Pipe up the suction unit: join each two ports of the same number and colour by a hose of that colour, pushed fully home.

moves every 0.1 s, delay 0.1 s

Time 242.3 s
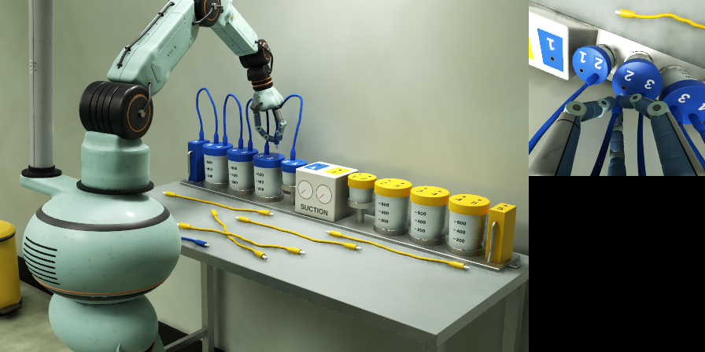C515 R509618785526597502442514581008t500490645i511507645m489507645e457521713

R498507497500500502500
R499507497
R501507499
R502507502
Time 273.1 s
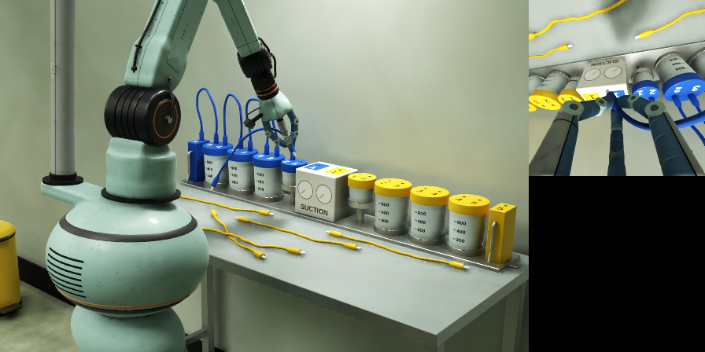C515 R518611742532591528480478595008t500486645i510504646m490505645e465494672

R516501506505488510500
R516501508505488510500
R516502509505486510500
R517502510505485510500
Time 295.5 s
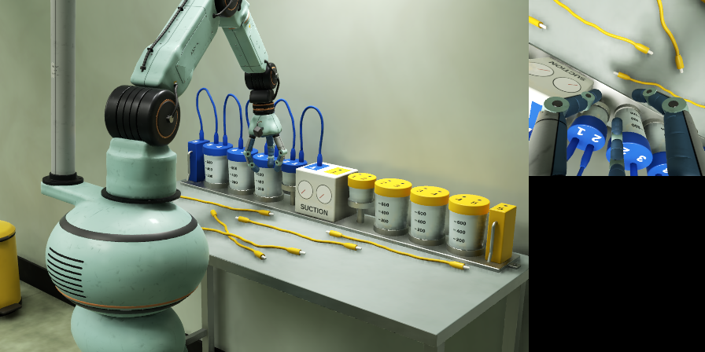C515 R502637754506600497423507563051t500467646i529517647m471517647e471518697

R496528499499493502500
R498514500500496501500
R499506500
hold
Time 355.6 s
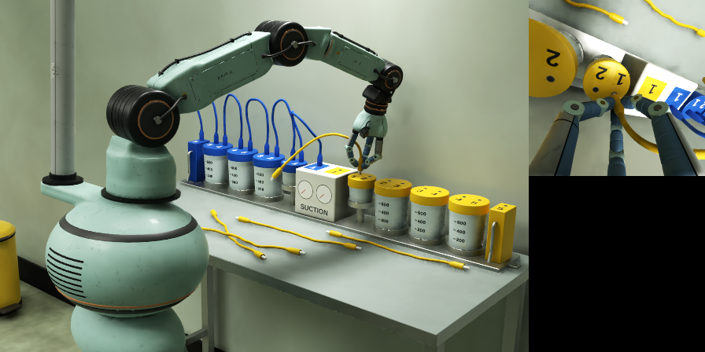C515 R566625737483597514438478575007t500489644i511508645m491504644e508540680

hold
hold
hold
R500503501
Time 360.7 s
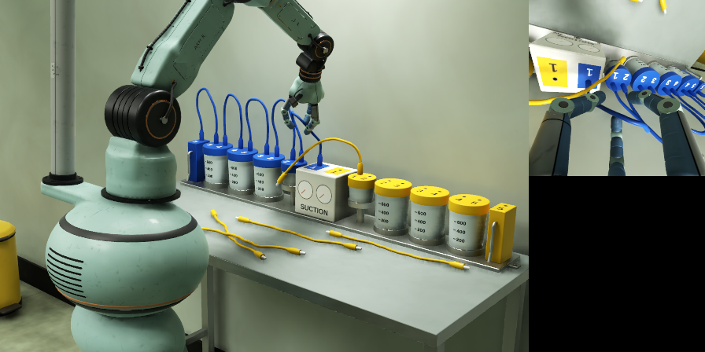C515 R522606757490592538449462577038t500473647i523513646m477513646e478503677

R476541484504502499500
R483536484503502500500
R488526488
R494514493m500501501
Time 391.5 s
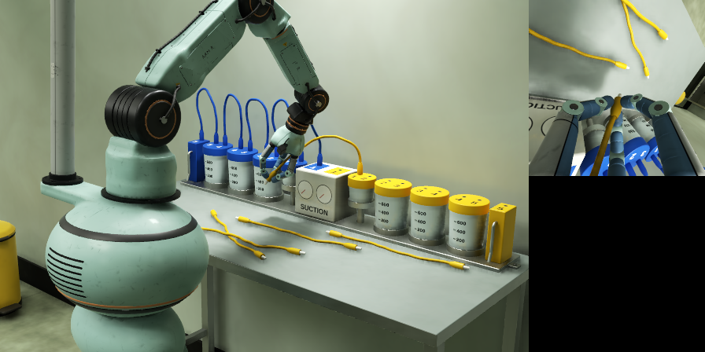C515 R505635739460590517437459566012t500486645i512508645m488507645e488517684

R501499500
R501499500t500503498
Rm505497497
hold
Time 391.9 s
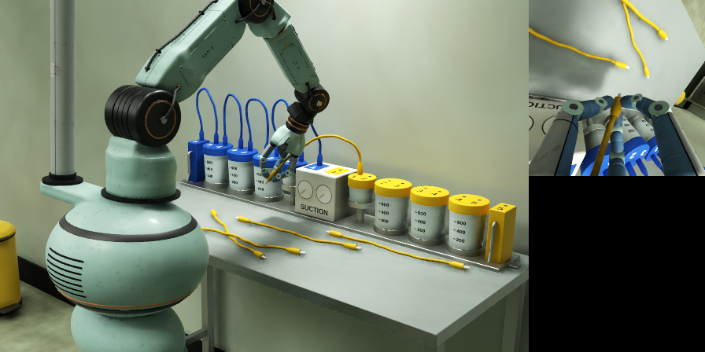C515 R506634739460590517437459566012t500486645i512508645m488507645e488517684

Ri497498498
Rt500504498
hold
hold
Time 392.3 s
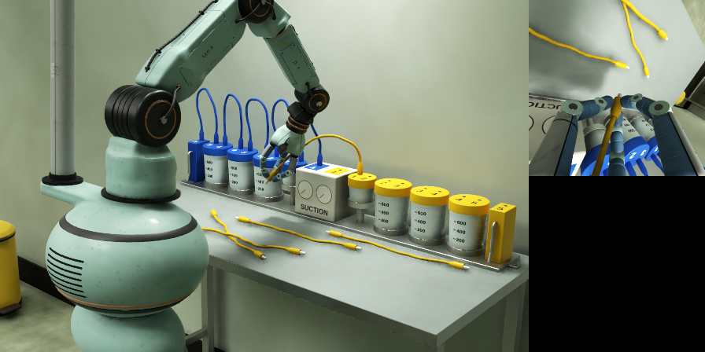C515 R506634739460590517437459566012t500486645i512507645m488507645e488517684

hold
hold
hold
Rm505497498
Ri496498499
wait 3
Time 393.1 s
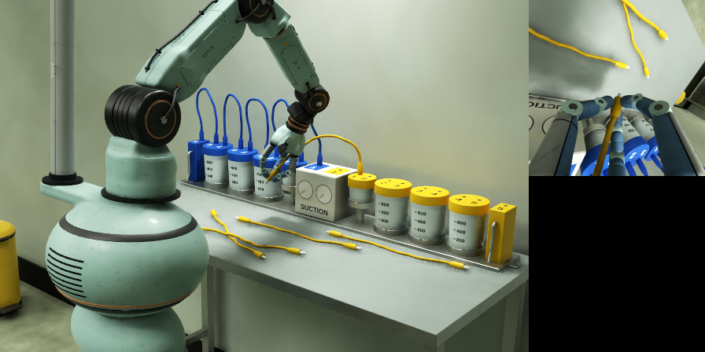C515 R506634739460590517437459566012t500486645i512507645m488507645e488517684

Rm506497497
Rt500504499
Ri496497498
hold
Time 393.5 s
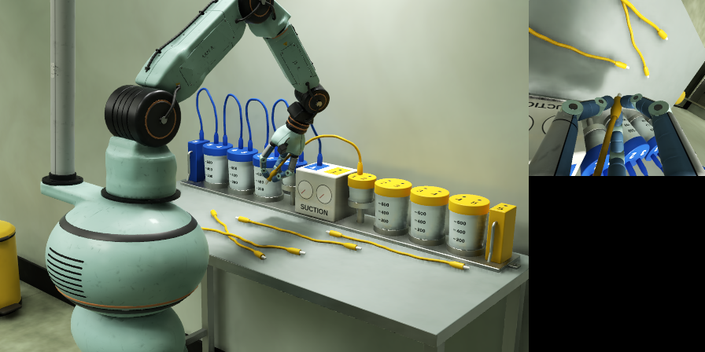C515 R506634739460590517437459566012t500486645i512507645m488507645e488517684

Rt500504498
hold
hold
hold
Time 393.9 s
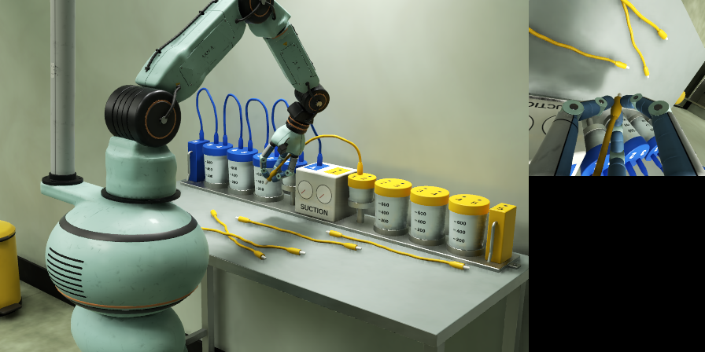C515 R506634739460590517437459566011t500487645i512507645m488507645e488517684

hold
Rt500505498
hold
Rt500505497m506496496
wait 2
Ri495498497
hold
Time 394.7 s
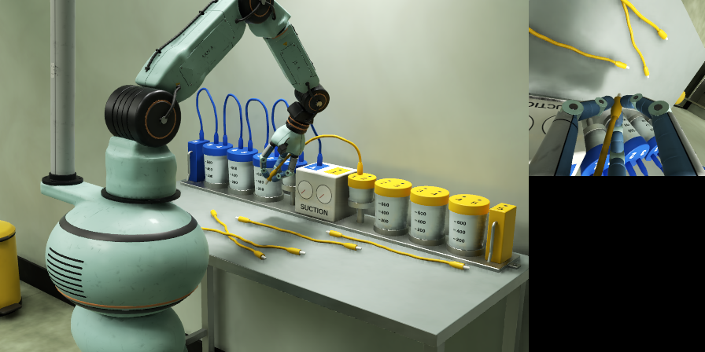C515 R506634739460590517437459566011t500487645i512507645m488507645e488517684

hold
Rm506496497
Ri495497498
hold
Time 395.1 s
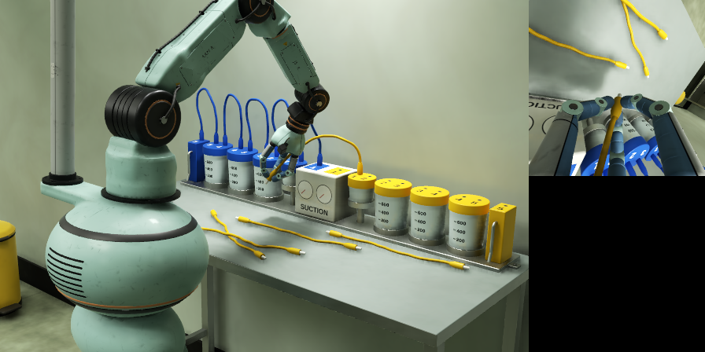C515 R506634739460590517437459566011t500487644i512508645m488507645e488517684

Rt500505498
Rm506495497
hold
hold
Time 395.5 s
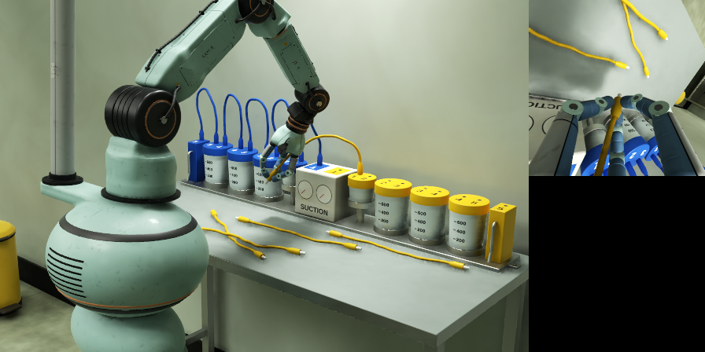C515 R506634739460590517437459566011t500487645i512508645m488507645e488517684

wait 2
Rt500506497
hold
Rm507496496
hold
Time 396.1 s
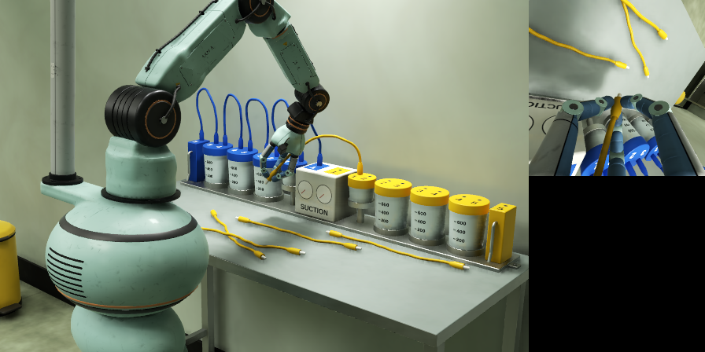C515 R506634739460590517437459566011t500487645i512508645m488506645e488517684

hold
Ri495496498
hold
hold
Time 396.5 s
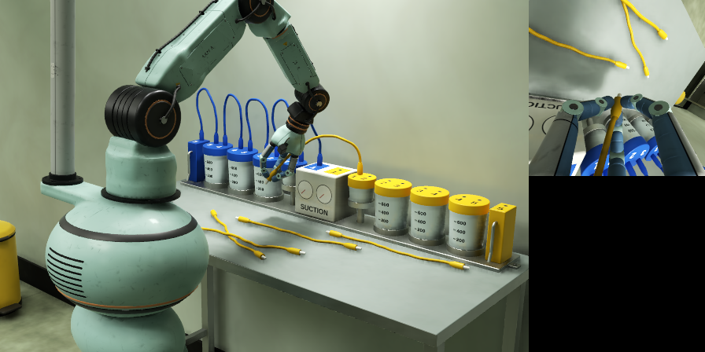C515 R506634739460590517437459566011t500487645i512508645m488507645e488517684

hold
hold
hold
Rt500506497
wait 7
Ri495497497
Rt500507497
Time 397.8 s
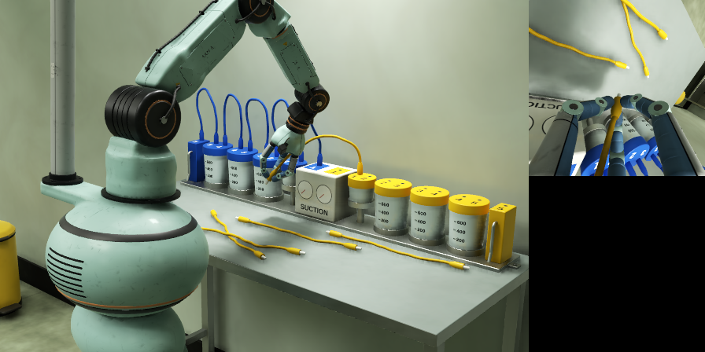C515 R506634739460590517437459566011t500487645i512507645m488507645e488517684

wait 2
Ri495496497m507495496
Rt500508496i502501500
Rt500510494i509505500
Ri512507499
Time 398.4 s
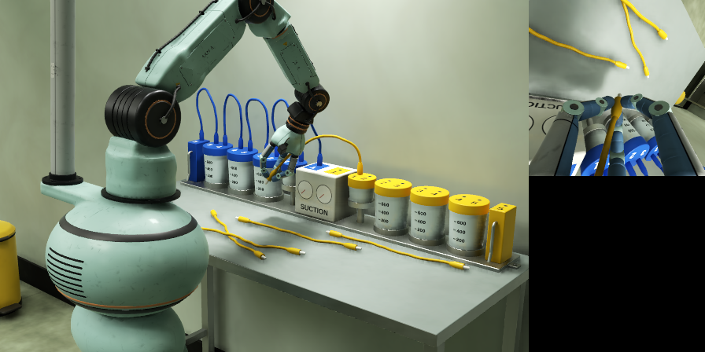C515 R506634739460590517437459566012t500488644i513509645m489507645e488517684

Ri511506498
Rt500503498i507504498m505498497
Rt500503498i500499499m503498497
Ri494496502m503497498
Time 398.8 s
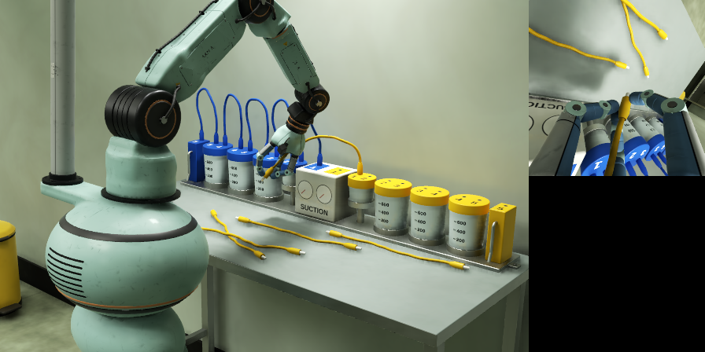C515 R506634739460590517437459566013t500495640i525516644m493505643e488517684

Ri492495502
Ri493496502
Ri496497501
hold
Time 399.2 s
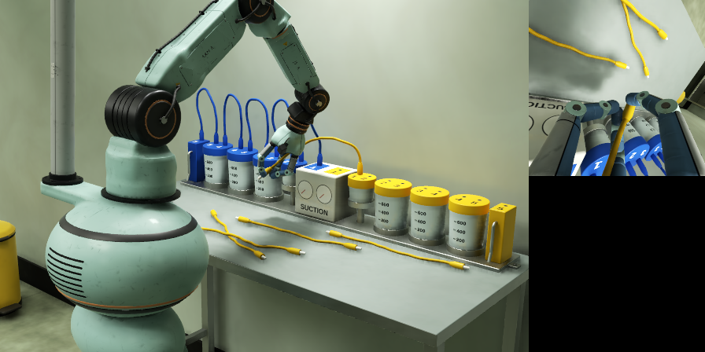C515 R506634739460590517437459566007t500495640i518511646m493505643e488517684

hold
Rt500499502i504502500m500499502
Rt500495507i512507500m499500504
hold
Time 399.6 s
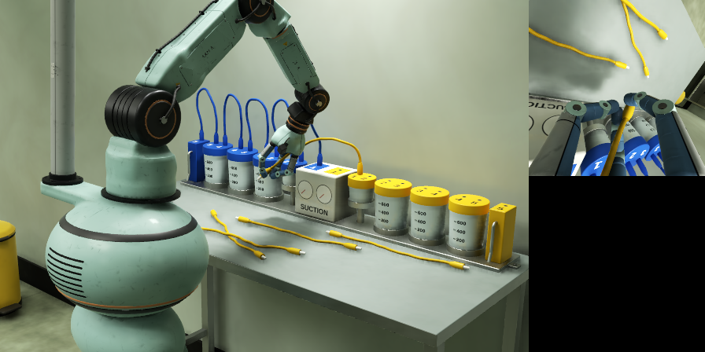C515 R506634739460590517437459566011t500493643i520512646m491505645e488517684

hold
hold
hold
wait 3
R500499500502500498500
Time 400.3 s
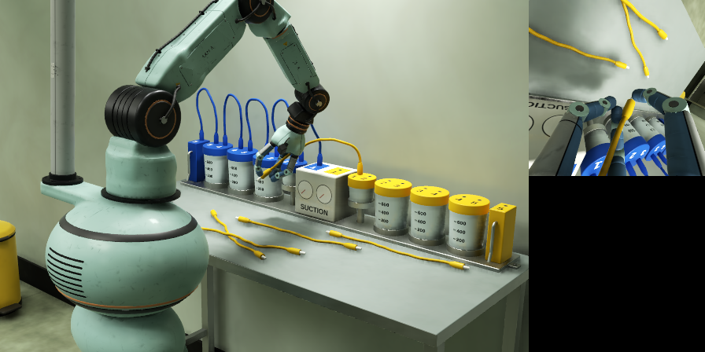C515 R506634739460590517437459566019t500490647i529517646m491505647e488517684

R501499499504500496500
R502498498506500495500
R502498498508501495500
R502497498508501494500
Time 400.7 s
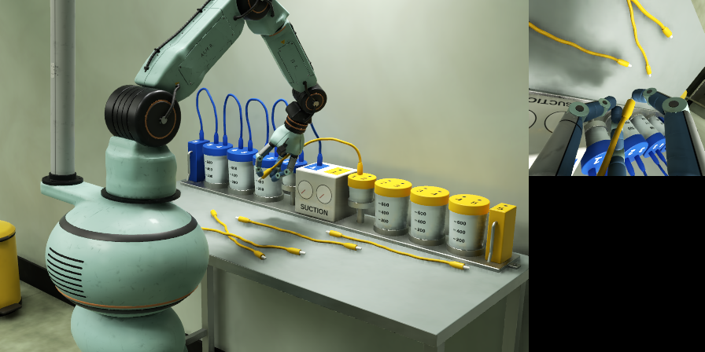C515 R506634739465591524435458564019t500490647i529517646m491505647e487513681

R502498498508500494500
R502498498508500494500
R502498498507501494500
R502498499506501495500
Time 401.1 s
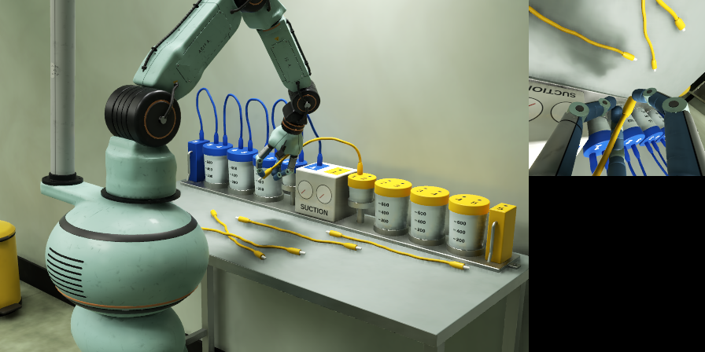C515 R508633739473590535432457559019t500490647i529517646m491505647e485508678

R501499499504500497500
R501499499502500498500
hold
hold
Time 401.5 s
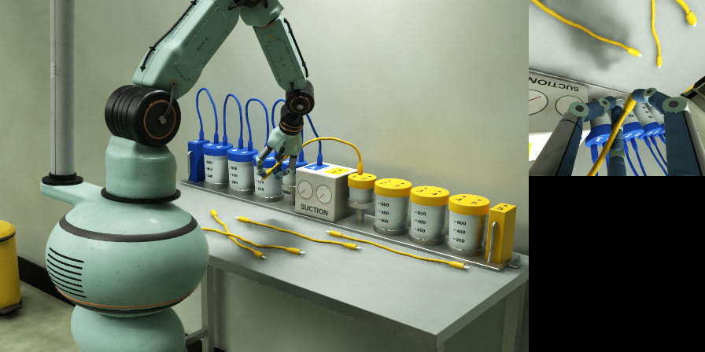C515 R508632738478589539430457557019t500490647i529517646m491505647e484507677

hold
hold
R502498500
R505495500
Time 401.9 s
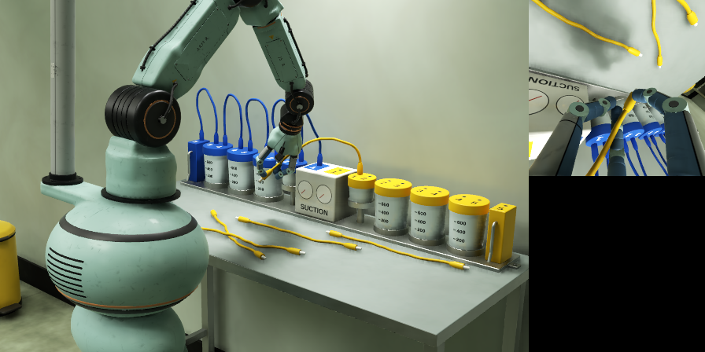C515 R509632738478589539430457557019t500490647i529517646m491505647e484507677

R508492499
R510491498
R510491498501500500500
R510491499
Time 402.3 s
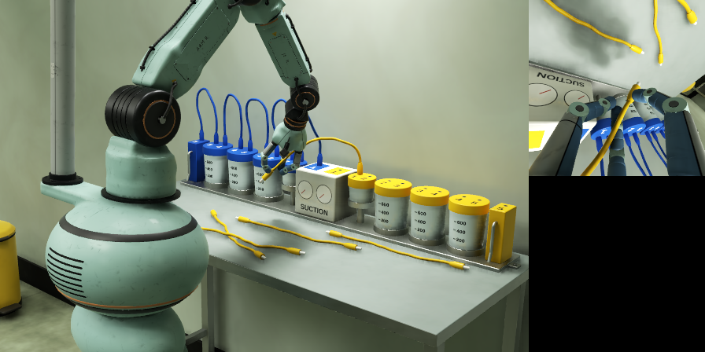C515 R513628738478589540430457557019t500490647i529517646m491505647e485506675

R510491499
R510492499
R508493499
R505495500
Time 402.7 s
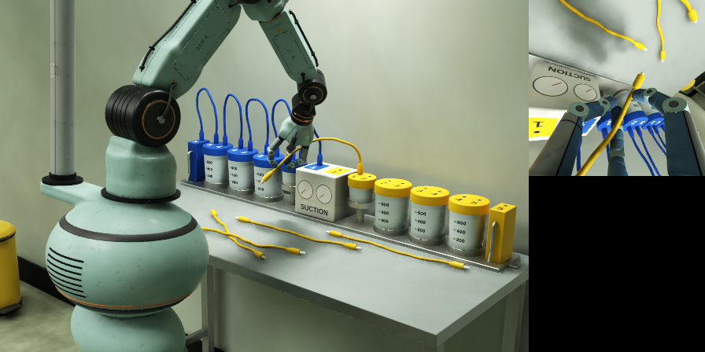C515 R517625737478589540430457557019t500490647i529517646m491505647e485505673

R500500501
R495505501499501500500
R491507501498502500500
R489508501498502500500
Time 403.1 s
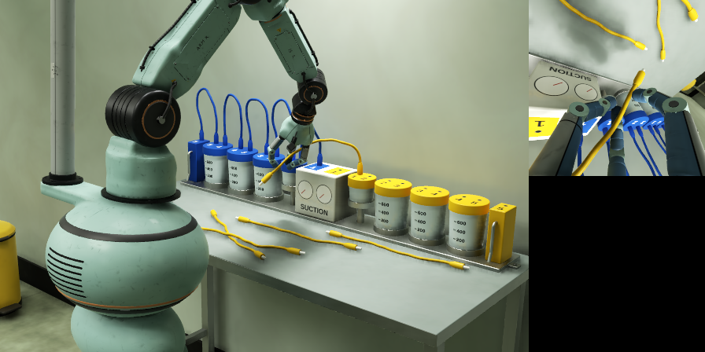C515 R515626738478589539431458558019t500490647i529517646m491505647e485506674

R489509502498502500500
R489509502498502500500
R490509501498502500500
R490509501498502500500
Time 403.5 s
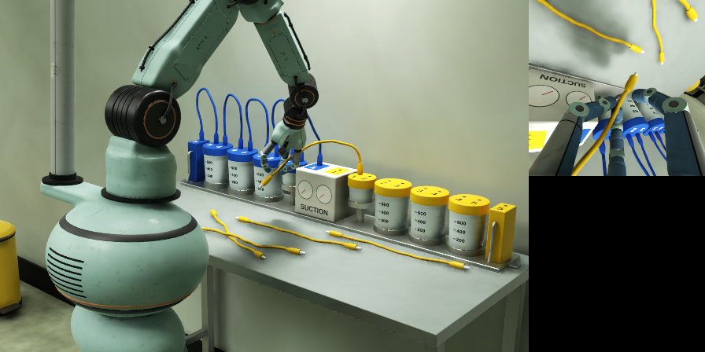C515 R510630738480591537433459562019t500490647i529517646m491505647e483506676

R492507501
R493505501499501500500
hold
hold
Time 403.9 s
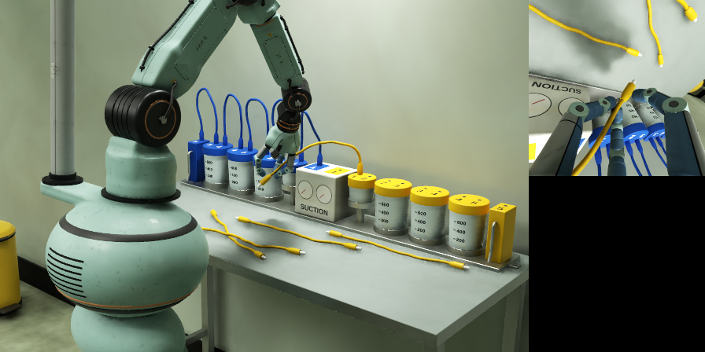C515 R508632739480591536434461564019t500490647i529517646m491505647e483506677

hold
hold
hold
R499501501499499502500
R498502501498497503500
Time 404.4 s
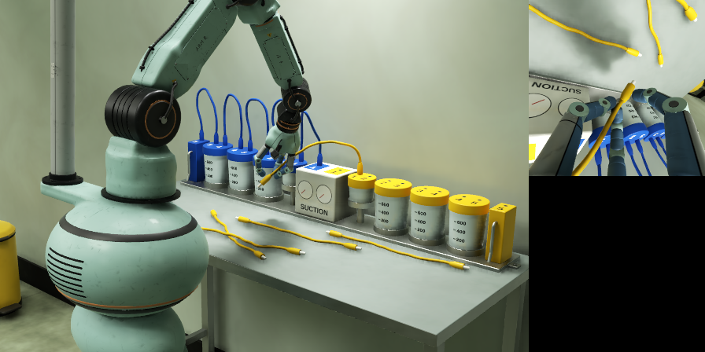C515 R507632739479591536434460563019t500490647i529517646m491505647e483507678

R497503501497496503500
R497503501496496503500
R496503501496496504500
R496503501497496504500
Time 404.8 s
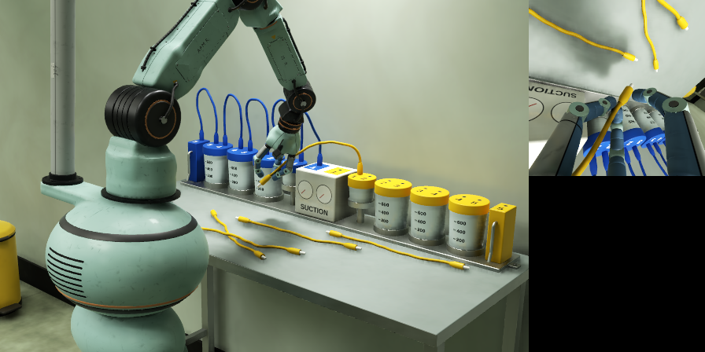C515 R506634739472592529432460562019t500490647i529517646m491505647e484510680

R498503501497497503500
R499502501498498502500
R499501500499499501500
R499500500
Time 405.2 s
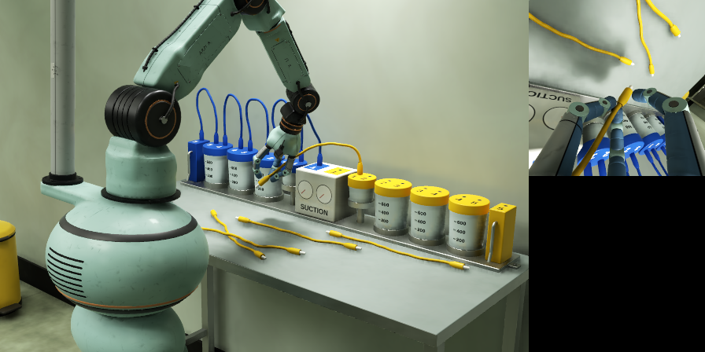C515 R505634739469591525431460560019t500490647i529517646m491505647e485512681

hold
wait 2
R499501500
R498502500
R498502501
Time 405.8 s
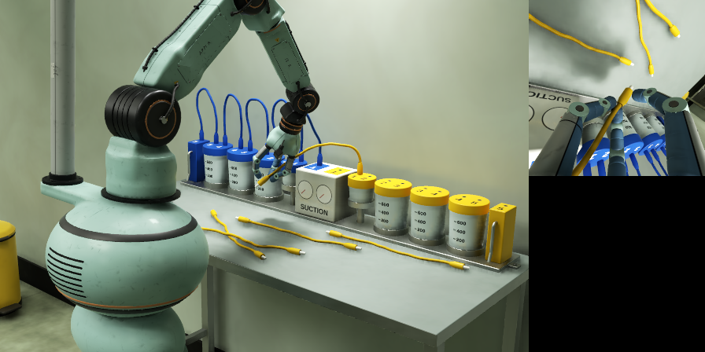C515 R505635739469591525431460561019t500490647i529517646m491505647e485512682

R498501501
R499501500
hold
hold
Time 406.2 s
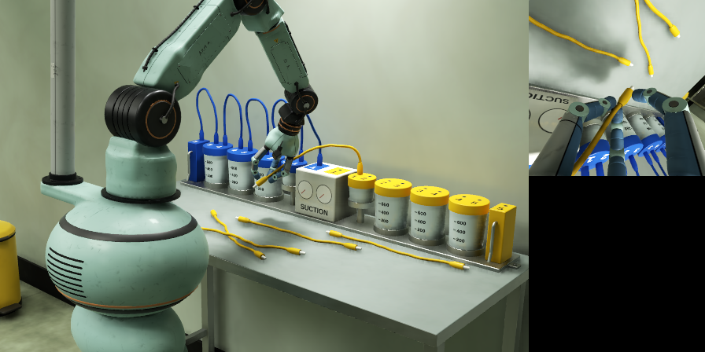C515 R504635739469591525431460561019t500490647i529517646m491505647e485512682

hold
R501501501499499504500
R501502501499498508500
R502503501499498509500
R502503501499498509500
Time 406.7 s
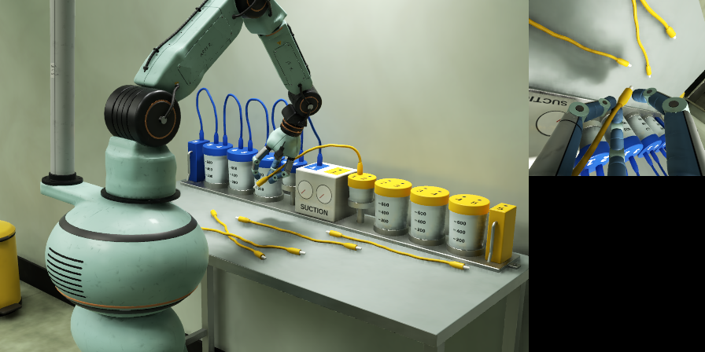C515 R504636740461589524433455560019t500490647i529517646m491505647e489516683

R501502501
R500501501500500502500
hold
hold
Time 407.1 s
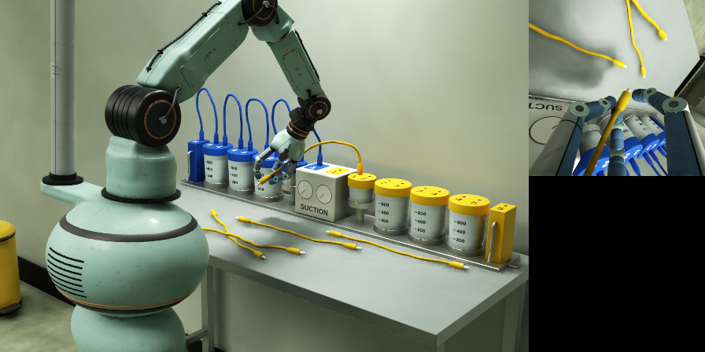C515 R504636740455586523436451559019t500490647i529517646m491505647e491518684

hold
R501499500499499502500
R503498501498497504500
R504498501498497504500
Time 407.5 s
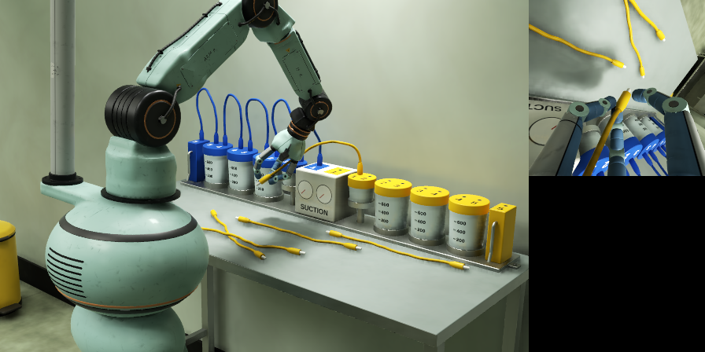C515 R505636740452585521436450559019t500490647i529517646m491505647e492520684

R504498501498497504500
R502499500498498503500
hold
hold
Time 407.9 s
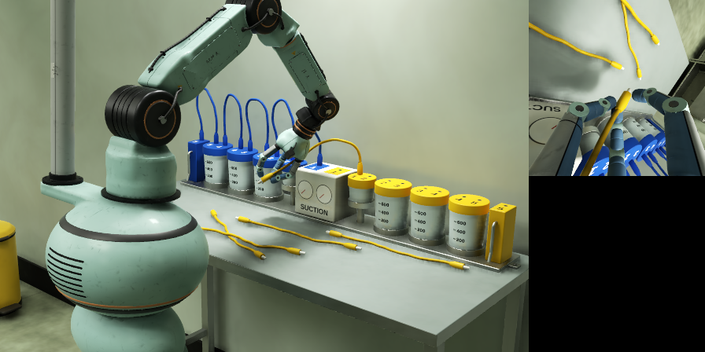C515 R506635740449584517436449558019t500490647i529517646m491505647e493523685

hold
hold
Rt500495500i487492501m495503500
R499499499i484491500
Rm496502500
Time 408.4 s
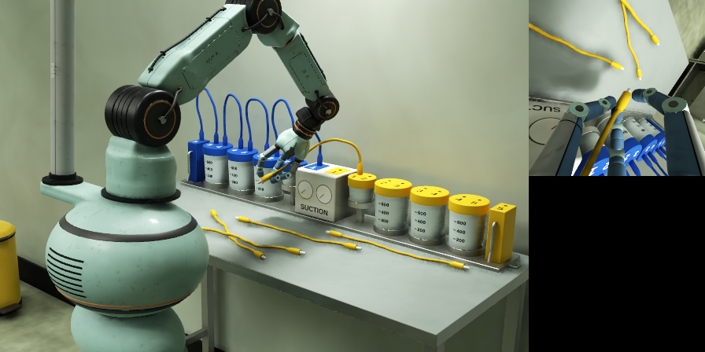C515 R505635740449584517436449558019t500488647i524514647m490506647e493522685

Rt500498500
R500499500
R500499499
R499499499
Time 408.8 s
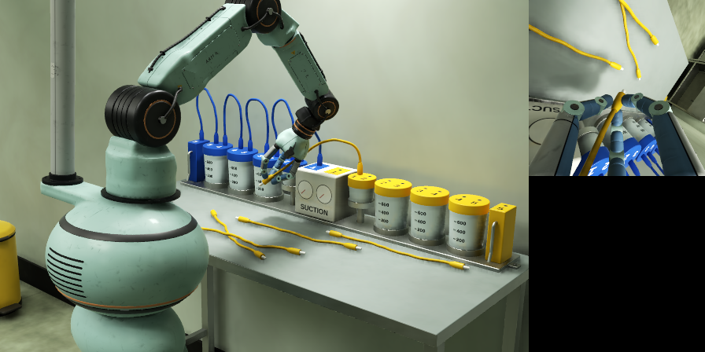C515 R505635740449584517436449558015t500485647i513508646m487507647e493522685

hold
R500499500
hold
hold
hold
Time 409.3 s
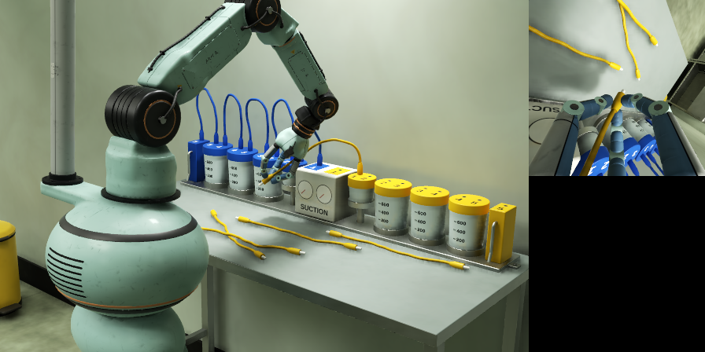C515 R505635739449584517436449558015t500485647i513508646m487507647e493522685

Rt500507497i492495496m509495495
Rt500522487i474485481m527485480
Rt500505498i495497497m506497497
Rt500518490i478488485m522487485
Rt500530478i465480466m535479466
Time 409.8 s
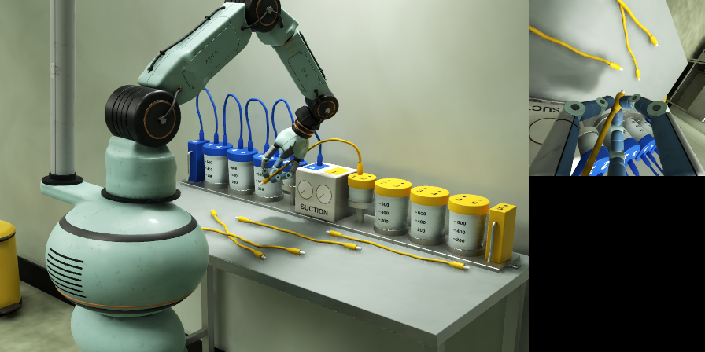C515 R505635739449584517436449558010t500487646i511506645m489507646e493522685

Rt500535471i460477456m540476455
Rt500535472m540476456
Rt500534473i461477457
Rt500533474
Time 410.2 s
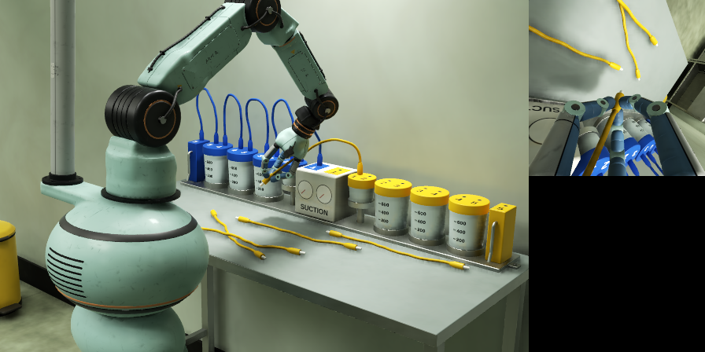C515 R505635739449584517436449558007t500489644i510506645m490507645e493522685

hold
hold
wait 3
R505493499499502496500
R512485497499504491500
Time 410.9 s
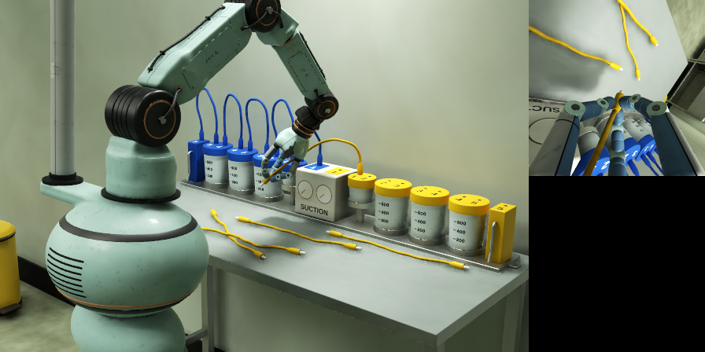C515 R506634739451585517436451559007t500489645i510506645m491507645e492520684

R516479496498505487500
R519477496497505486500
R521476496497505485500
R524478497497506484500
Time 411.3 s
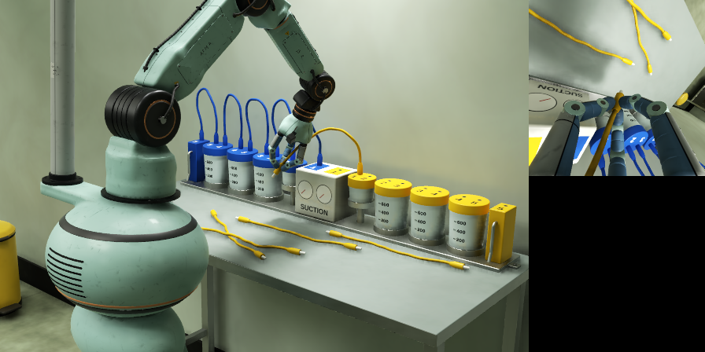C515 R515624737471594517432467566007t500489645i510506645m491507645e486510679

R525481498497506485500i460478456m538475456
R527484498497506485500
R530485499497506484500
R531487500497506484500
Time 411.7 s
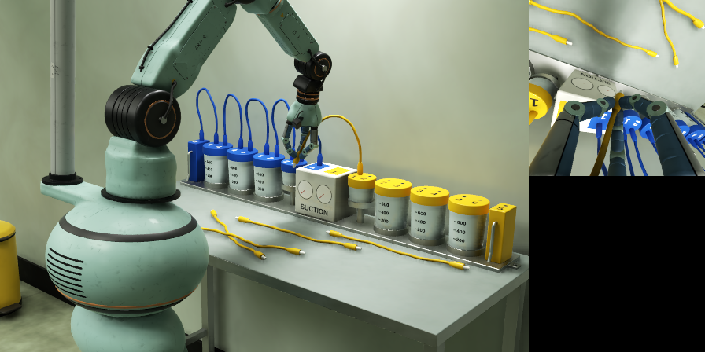C515 R527617736495599514433486573007t500489644i510506645m490507645e481505676

R532490502497506485500
R534493506497506485500
R535500516497505486500
R534507524498505488500
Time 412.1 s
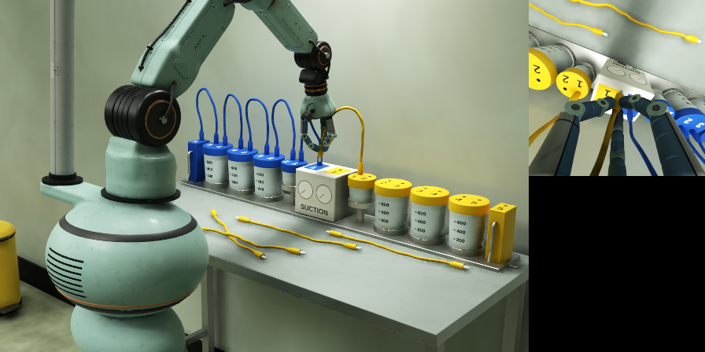C515 R542614739517598509439503579007t500489644i510506645m490507645e482507679

R528509523499504490500
R519507517499502493500
R510504509
hold
